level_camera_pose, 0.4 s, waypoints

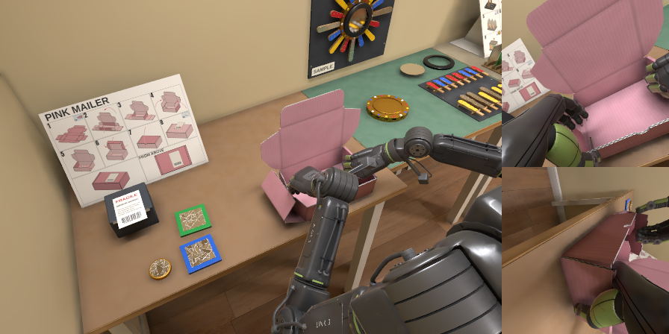R 260 763 749, -25 69 69, -86 18 -48, 4, tips 17 36 125, 22 56 126, 4 54 125, -13 51 121, -27 52 109. L 115 699 597, 8 98 17, 50 11 -86, 55, tips 15 -14 125, 21 -86 126, 4 -83 126, -13 -80 122, -28 -80 109. Base. Camera 786, -5 70 71, 100 8 0
R565691437475569569414518452004t500500500i500500500m500500500r500500500l500500500 L529675399508598517550511414055t500500500i500500500m500500500r500500500l500500500 B500500500

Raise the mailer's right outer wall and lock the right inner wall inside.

R565692437475569568415518451000t503526489i499487495m500494497r501498499 L529674399509598518551511414082t500517499i500491499m500487499r500484499l500483497
